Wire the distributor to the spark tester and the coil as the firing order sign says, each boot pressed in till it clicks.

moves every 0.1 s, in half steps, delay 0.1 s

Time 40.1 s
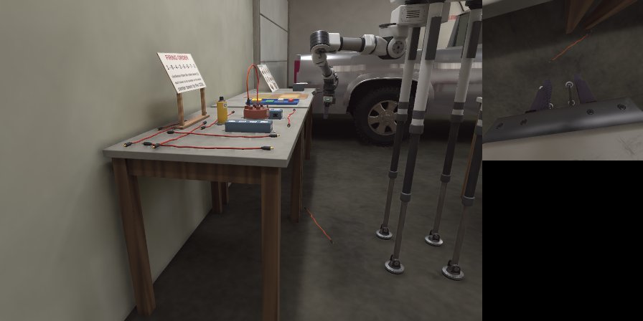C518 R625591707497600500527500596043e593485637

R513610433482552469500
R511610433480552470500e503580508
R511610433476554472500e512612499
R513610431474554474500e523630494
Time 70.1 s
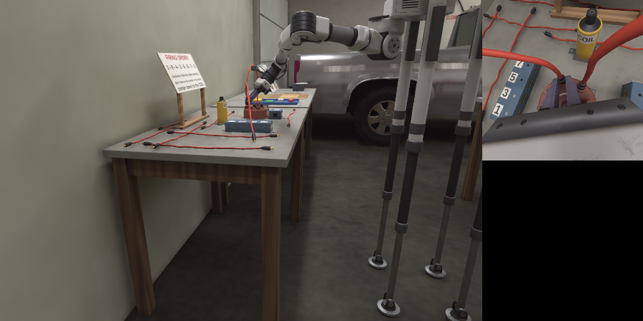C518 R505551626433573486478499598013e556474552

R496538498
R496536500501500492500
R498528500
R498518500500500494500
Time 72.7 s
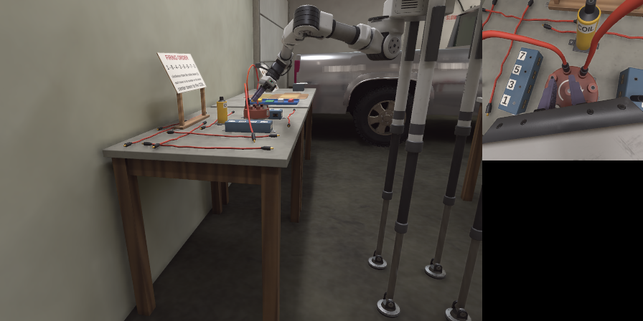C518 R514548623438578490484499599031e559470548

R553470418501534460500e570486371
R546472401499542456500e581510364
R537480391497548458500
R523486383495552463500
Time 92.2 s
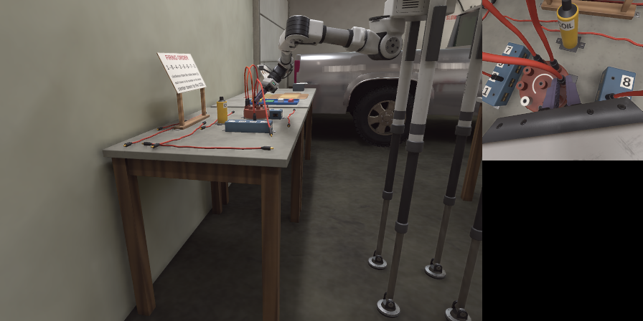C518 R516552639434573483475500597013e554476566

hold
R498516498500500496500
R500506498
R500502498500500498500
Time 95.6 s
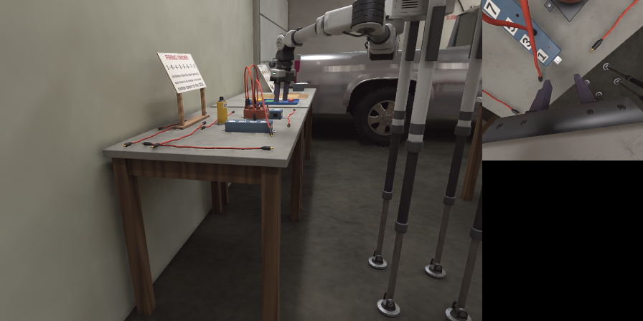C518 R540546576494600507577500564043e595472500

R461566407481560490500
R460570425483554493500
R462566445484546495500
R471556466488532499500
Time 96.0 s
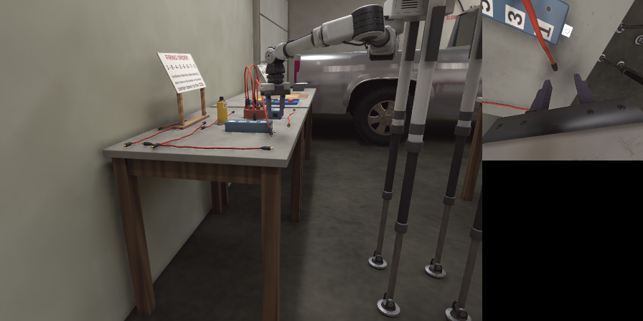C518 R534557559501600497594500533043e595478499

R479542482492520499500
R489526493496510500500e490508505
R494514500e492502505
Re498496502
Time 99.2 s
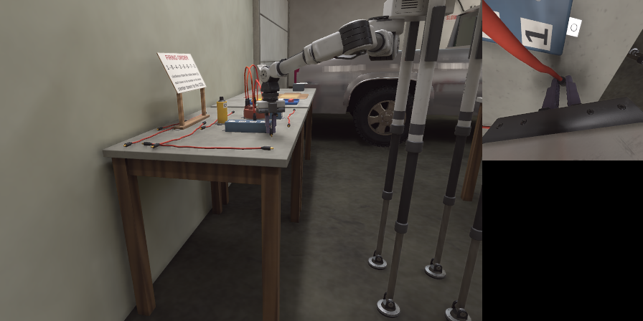C518 R529574559501600493599500516014e588487502

R491472507506504500500
R479460516514508501500e504488498
R464452529522512502500
R447448542534518503500
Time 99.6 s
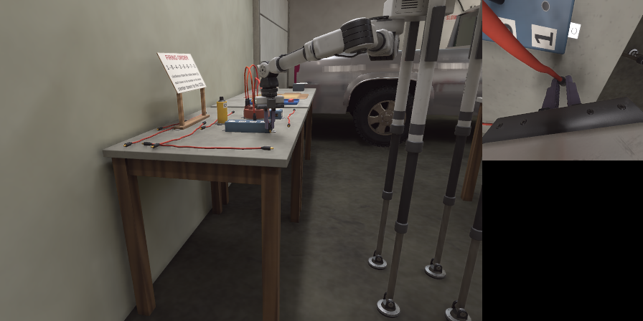C518 R527569561501600498599500513014e589486502

R432450553544522503500
R423456564550524502500
R422460572554526498500e461564533
R434470577554526496500e450562546
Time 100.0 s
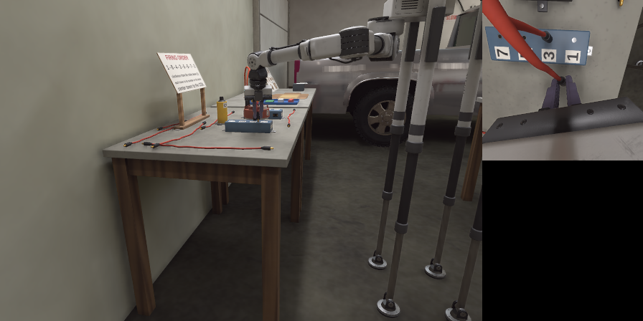C518 R514559571501597526600499499014e586493504

R446478578550526496500e454558551
R466492572542522495500e460556549
R481500563535518495500e468548544
R495510544522514496500
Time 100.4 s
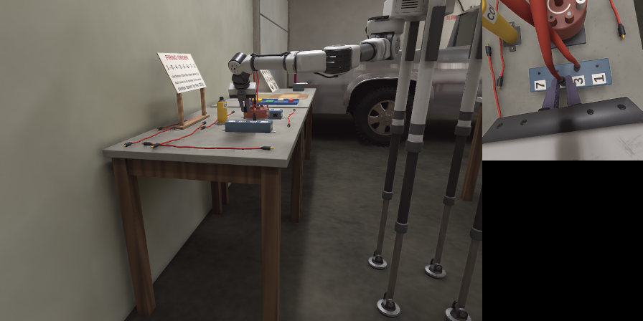C518 R502554586511582556598500481014e577505514

R498512528514508497500
R501512512506504498500
R500508504
R500504500
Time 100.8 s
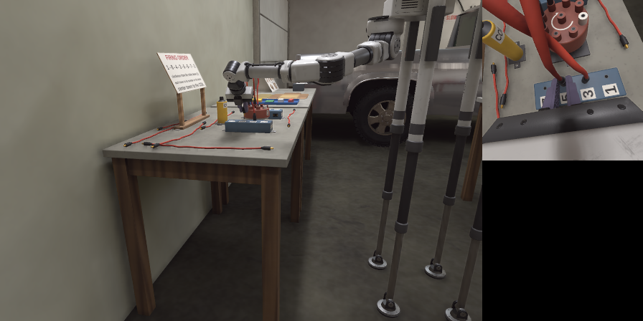C518 R502556593517574565597500474014e574511519

hold
hold
hold
R500508502
R498514504
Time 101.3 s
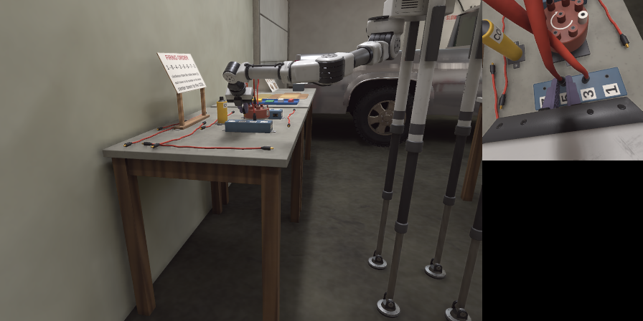C518 R502556593517575564597500474014e574511519

R498520504
R498520502
R500518500
R500514500
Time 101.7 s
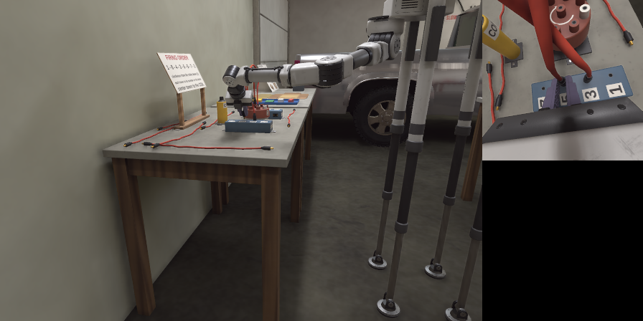C518 R501560593517574564597500474014e574513520

R500516500498500500500
R500518500
R500516500
hold
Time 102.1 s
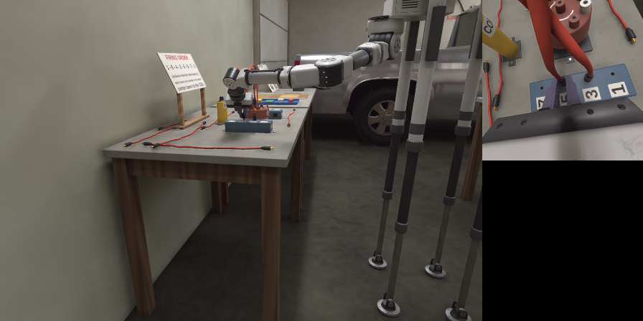C518 R501562593517575564597500474014e574514520

hold
hold
R500520500e500498500
R500530502496500500500
R500534502
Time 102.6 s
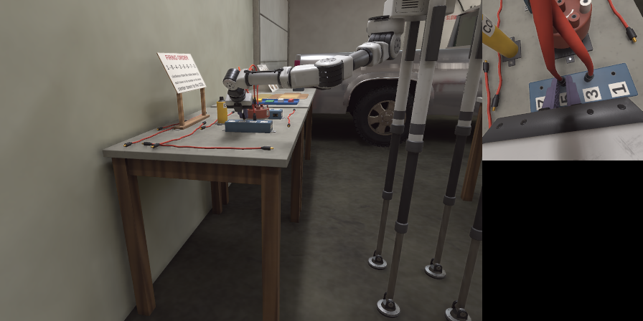C518 R501563593517574565597500474014e574514520

R502538502494500500500
R502538502
R502530502
R500518502
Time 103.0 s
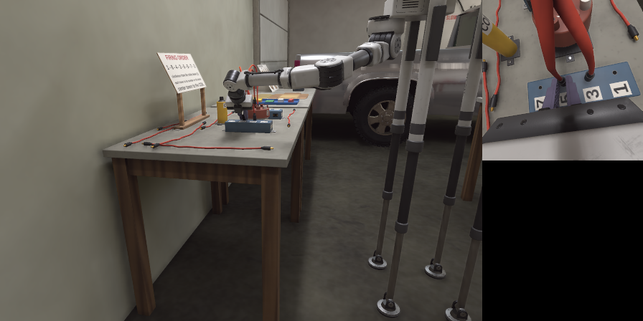C518 R501564593517574565597501474014e574514520

R500506500498500498500
R500502500
R500498500
hold
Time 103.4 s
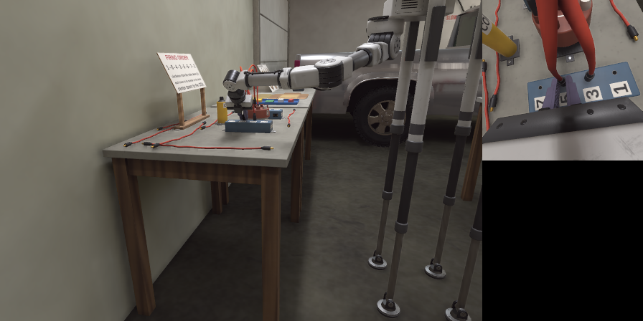C518 R501564594517575564597500474014e574515520

hold
R500498500500500500510
hold
hold
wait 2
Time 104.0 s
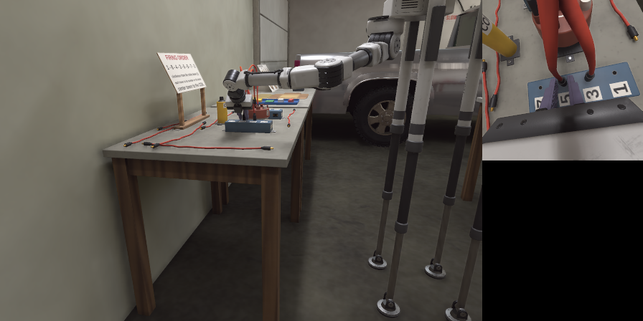C518 R501564594517575564597500474024e574514520

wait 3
R498500496
R499496492
R497492484
R500488474498500500520
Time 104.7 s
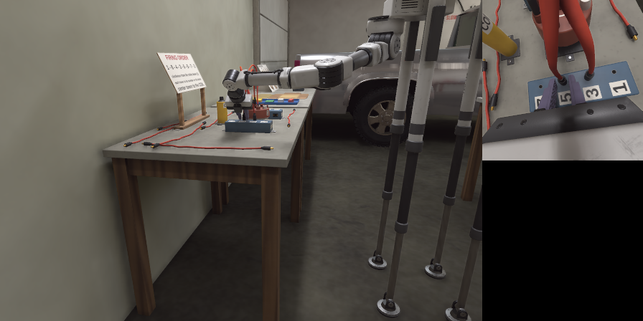C518 R501564593517575564597500474024e574514520

R509484463492498501500e514476475
R522480454484496505500
R542476445473494506500
R565474441465494507500
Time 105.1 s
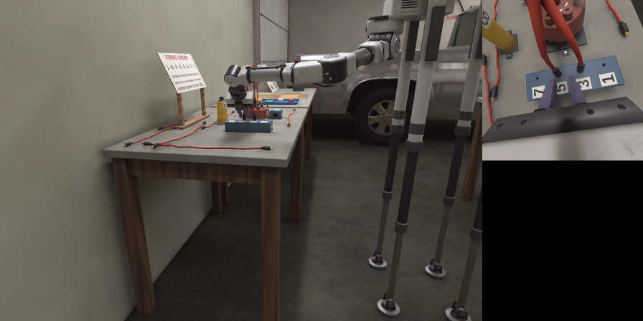C518 R503560586516578560597500475030e577510515

R585476442455492511500e564424431
R598478448449492512500
R605482464443492512500e545398461
R601488486439494509500e515392493
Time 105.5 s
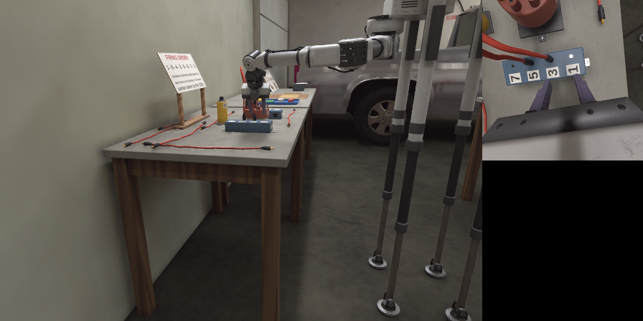C518 R518556575507593536598500481044e588496502

R595494515435496509500
R591498543433498511500
R583504567431500511500
R572512582431502511500
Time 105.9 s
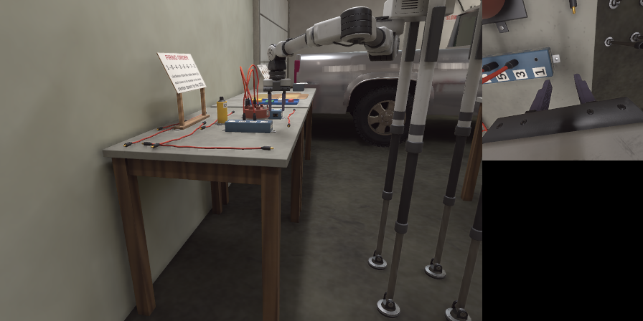C518 R538554576499600493599500484044e586476506

R557522589433502511500e367476692
R545528588435502511500
R532534581443502512500e412526704
R523540570451504508500e445524692
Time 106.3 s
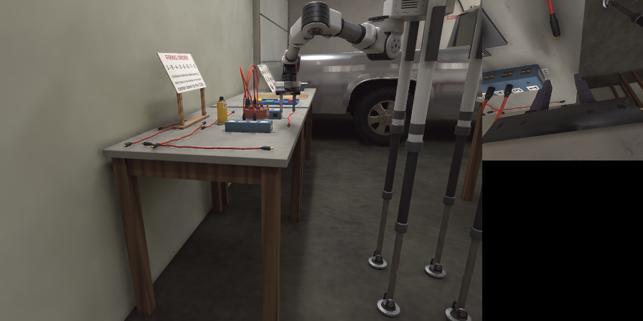C518 R551558592491585448599500483044e561470541

R512538551465502505500e472520650
R507534535478502504500
R505524518490500503500
R501516508
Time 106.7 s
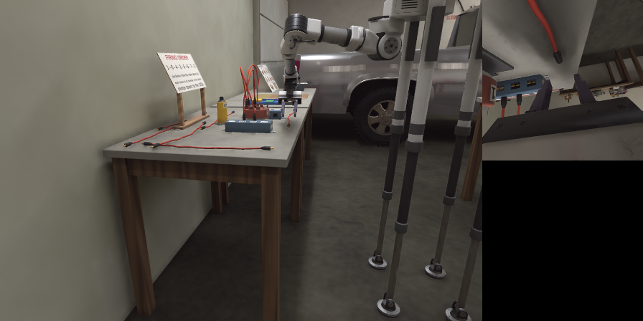C518 R554565603486567427598500481044e553475571

R500506502500500500500
hold
R500500500
hold
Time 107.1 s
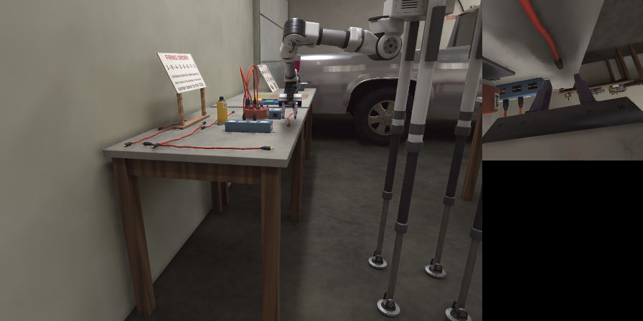C518 R554567604486566426598500481044e553477574

hold
R500506500500500500484
R500514498
R498526498500502500500
R498532498
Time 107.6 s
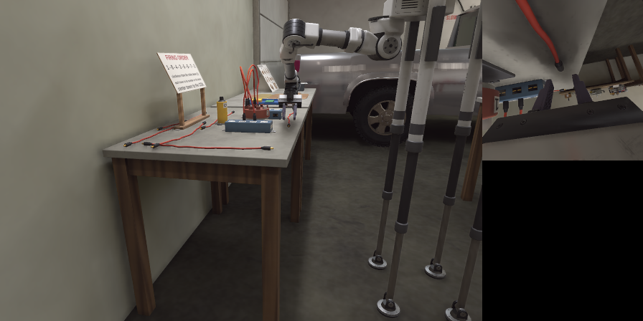C518 R554569604486566426598500481030e553478574

R500534498
R500530498
R500520500
R500512500
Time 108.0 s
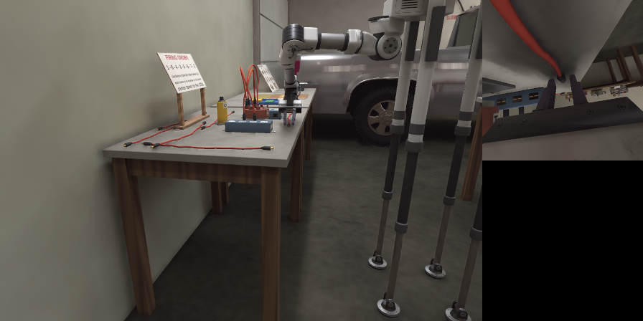C518 R554575603485566426598500480028e552483575

R500506500
hold
R500502500500500500472
hold
hold
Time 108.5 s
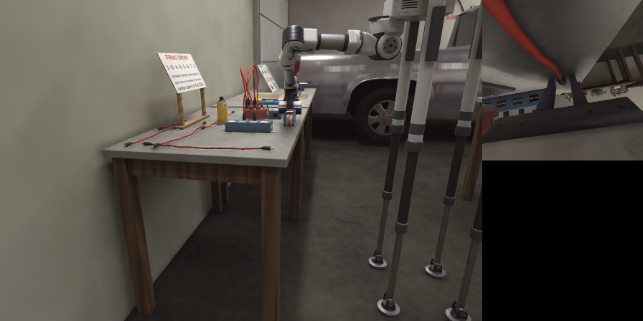C518 R554576604485566426598500480028e552484575

R500502500500500500500
R496502500
hold
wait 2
R496498500
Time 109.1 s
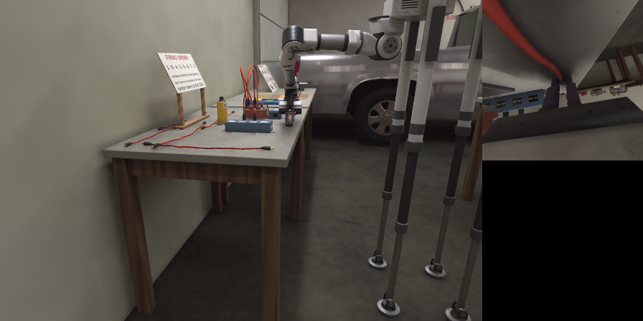C518 R554576604486565426598499480014e552484575

R496492500
R494480498504498500500e503476492
R492464495508494499500
R485448491516486497500
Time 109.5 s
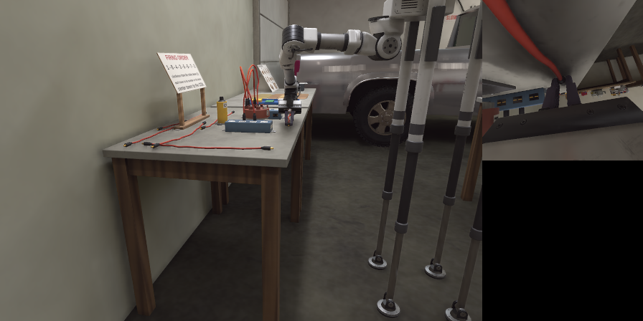C518 R553575603486566426598500481014e552482575

R477438488524478496500
R467432485536470497500
R461430489546462498500
R458436495554458502500e542464377
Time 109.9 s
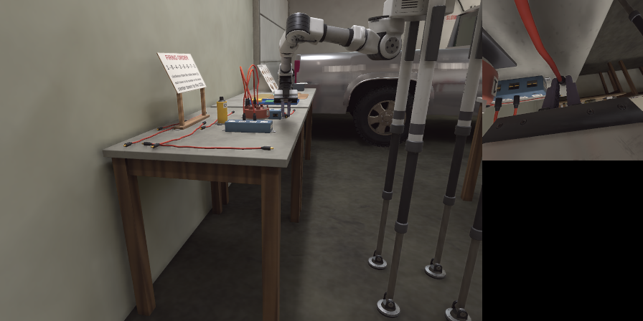C518 R549563602497578437600500495014e555473560

R462444503558456507500e547476381
R467456513559456513500e551490388
R470464524561456517500e550506400
R474470530561456521500e552516406
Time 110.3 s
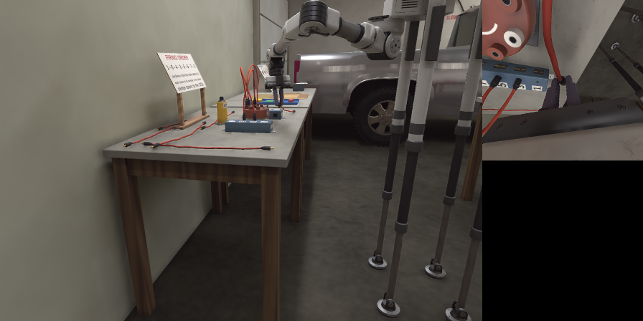C518 R541551602507596473597500525013e564468536

R473474534558458525500
R469478536556460530500
R465482537555460534500
R455484535551460538500
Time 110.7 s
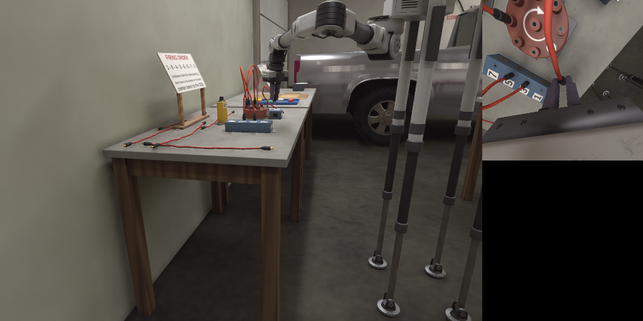C518 R536546609492599513585501553013e574472519

R447486532545462540500
R436488529537462537500
R428490524530460532500e492546501
R427496514518462523500e479536518
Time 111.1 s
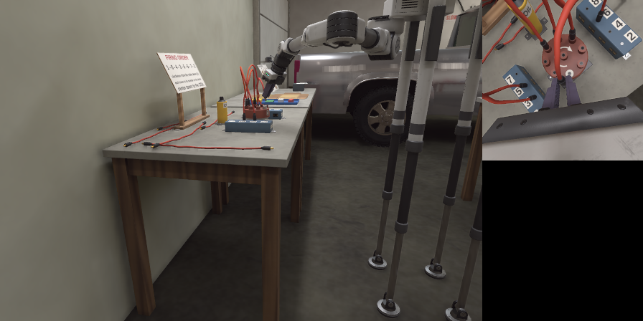C518 R525543615460584536567500574013e580481510

R431500507511466515500e474530524
R448508502505474508500
R466512501502484504500
R484512501500492502500
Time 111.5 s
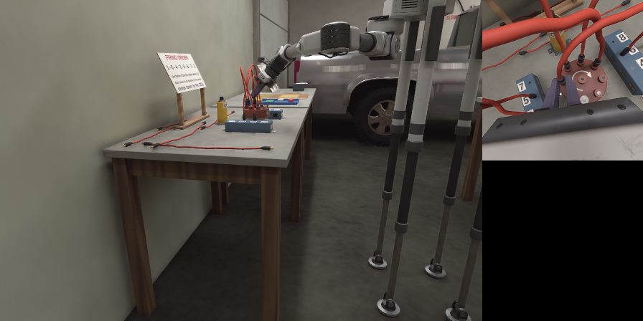C518 R513542617444576533550499587013e575487514

R494508500
hold
hold
R500500500
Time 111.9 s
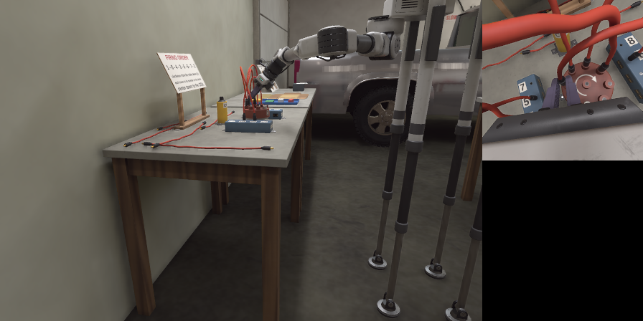C518 R510544617441575530545500589013e574489515

hold
hold
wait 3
R500508502
R500516502502500500500
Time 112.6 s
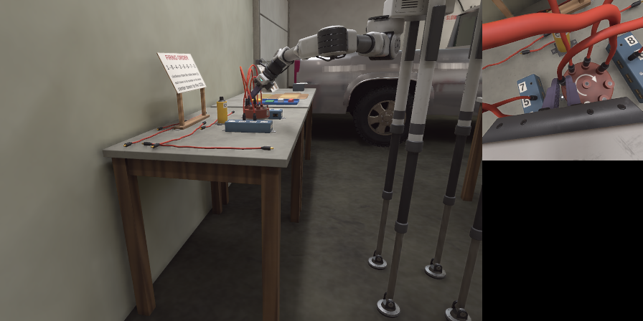C518 R510544617441575530545500589013e574489515

R500520502
R500520500
R500518500500500502500
R500516502
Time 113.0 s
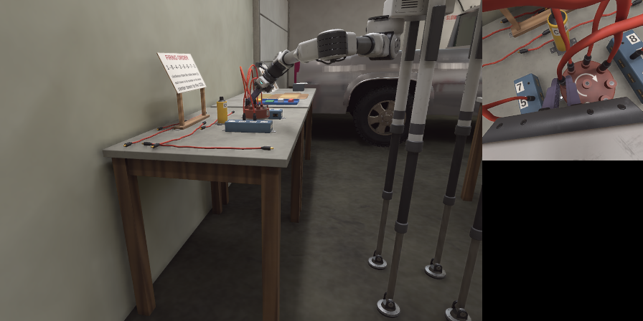C518 R510548618441575530545500589013e574492515

R500516502500500500500
R500518500e498506504
R500516500e498504504
R500514500e498502504
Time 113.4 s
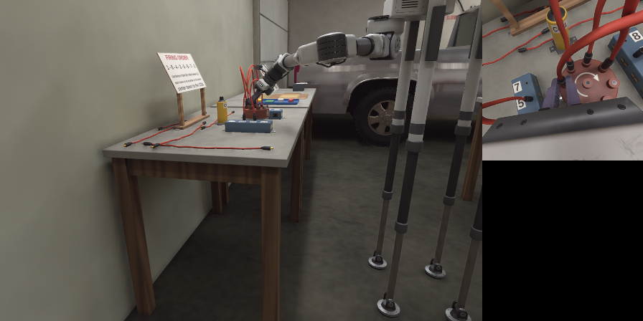C518 R510550618440574530545500589013e574494516

Re498500504
hold
hold
R500520500
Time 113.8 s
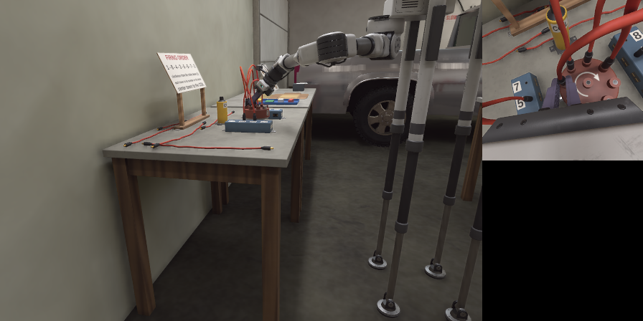C518 R510551618439574530545500589013e574494516

R498530502498500496500
R498534502498500494500
R498538502
hold
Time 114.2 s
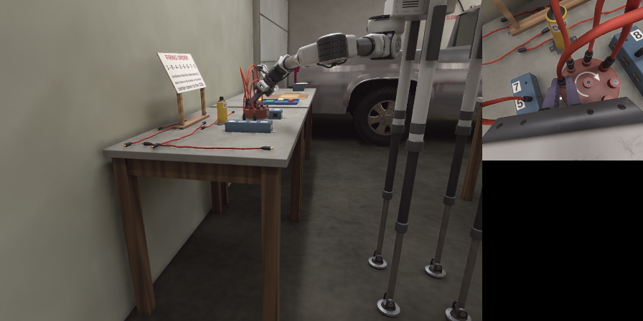C518 R510551618439573531545500589013e574495516

hold
R498518500
R500508500498500496500
R500502500
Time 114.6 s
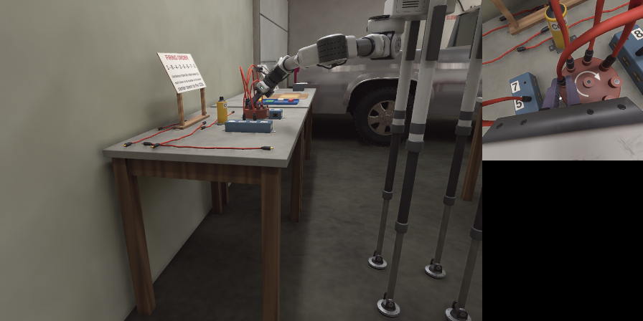C518 R510552618439573531545500589013e574496516

R500498500500500498500
hold
hold
R502498500500500500510
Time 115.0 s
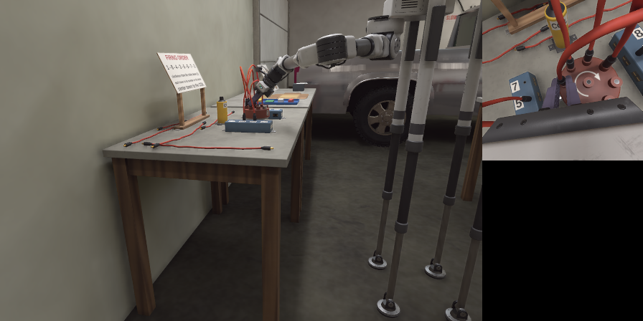C518 R510552618440574530545500589013e574495516

hold
hold
hold
hold
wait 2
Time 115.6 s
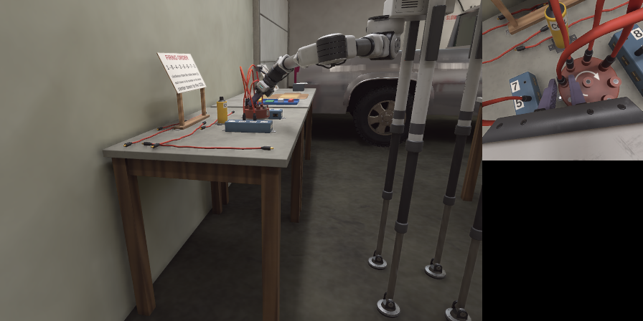C518 R510552618440574530545500589023e574495516

hold
R502498498
R506496496
R517492493e507486492
R527488494498496498520
R542482499496490494500
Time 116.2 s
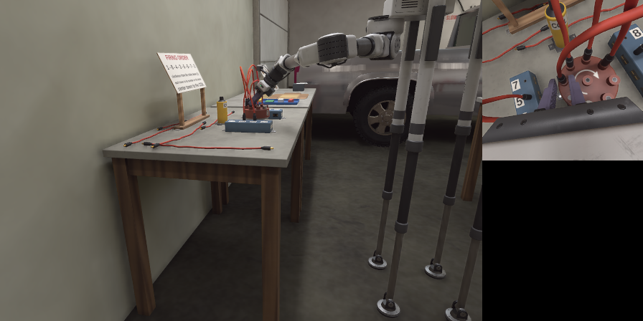C518 R511551617440574530545500589023e575494515

R557476512495484488500
R572474534492474477500e458468555
R580472554490462469500e435462589
R582474579491452463500e420472628
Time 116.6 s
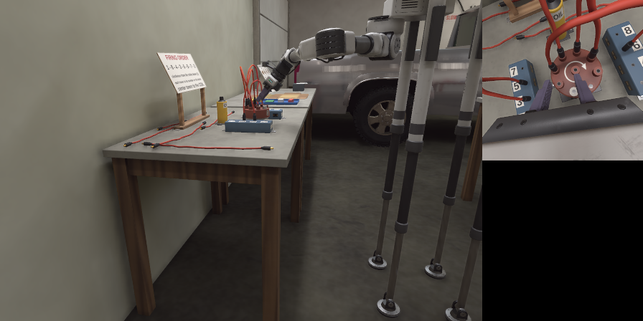C518 R522547619444580521535499594043e571490519

R577476594493444459500e422488650
R564482609497440460500e433496663
R551490620501436464500e449508661
R532494629504434468500e467514660
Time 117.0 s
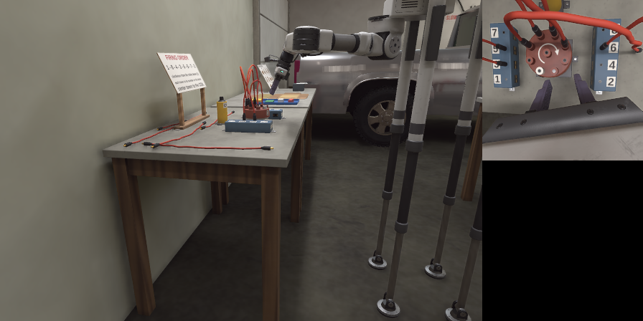C518 R537542637464593500499499600043e556486547

R522500634508432473500e482518655
R510508633510432477500e495524642
R502512631514430481500e504526629
R492530622515430483500e511534611
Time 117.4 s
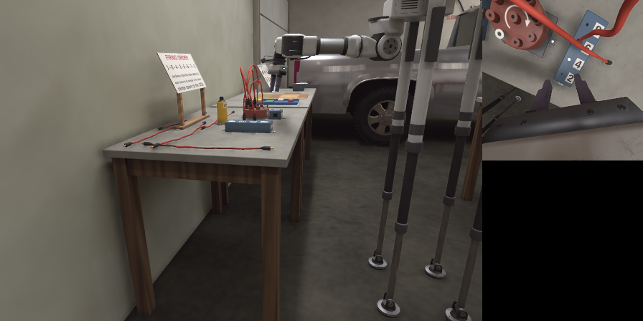C518 R542541663485599492453500588043e552489578

R481542615517430485500e518536598
R468560602517430487500e522544582
R459570589519432491500e521540568
R458578571516440495500
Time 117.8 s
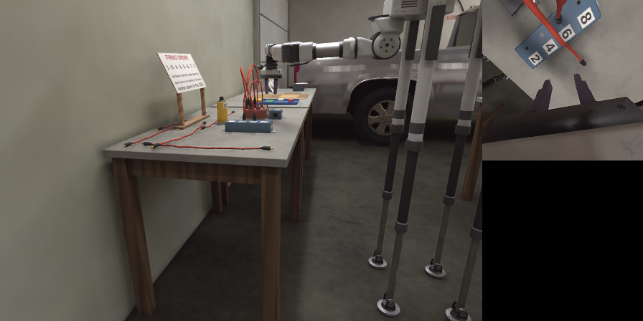C518 R539549687500600498417501556043e555496600

R460570553514448497500
R467558534510462499500
R475546516508476501500
R486528505506488502500
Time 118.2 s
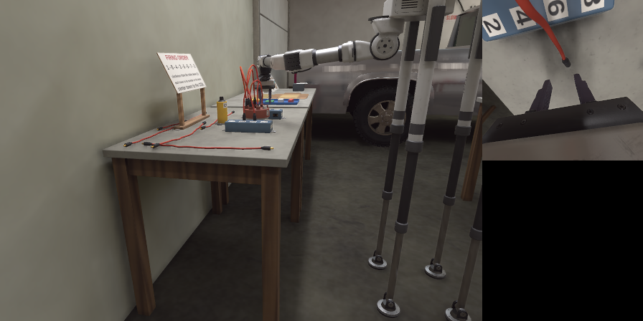C518 R532563699503600507402502522043e559504609

R492516499
R496506498
hold
hold
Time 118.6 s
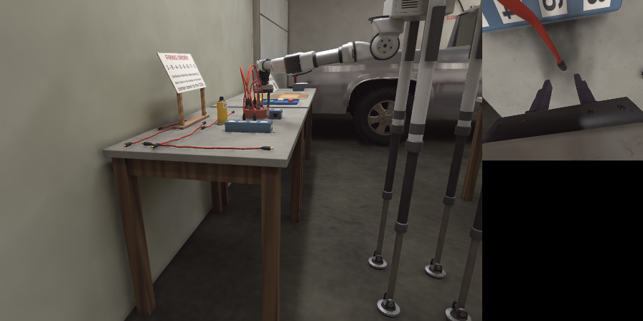C518 R530567699502600509401500517043e559506609

hold
R498504498498500502484
R494510494
R493520489498500502500
R491526485496500500500
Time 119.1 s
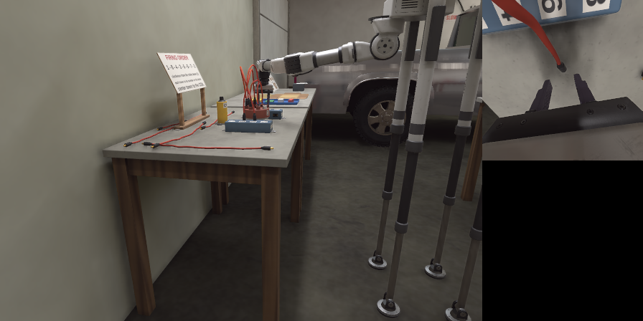C518 R530568699501600508401499517043e559507609

R495526486
R497524486
R497518488
R498510494
